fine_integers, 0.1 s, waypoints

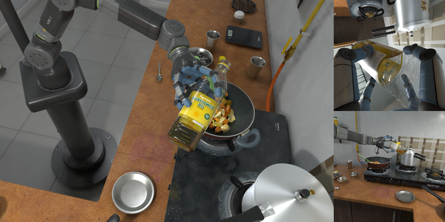R 379 -624 392, -11 -98 -15, 54 -18 82, 97, tips 0 -58 147, 53 -2 146, 0 55 147, -55 -1 147. Camera 94 -923 885, 31 51 -80, 90 -43 7
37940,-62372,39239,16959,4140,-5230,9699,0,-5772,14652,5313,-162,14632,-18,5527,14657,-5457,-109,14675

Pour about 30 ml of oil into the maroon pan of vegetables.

38108,-62358,38757,15932,4861,-6458,8216,0,-4676,14662,4057,331,14464,496,4050,14465,-4001,-669,14486
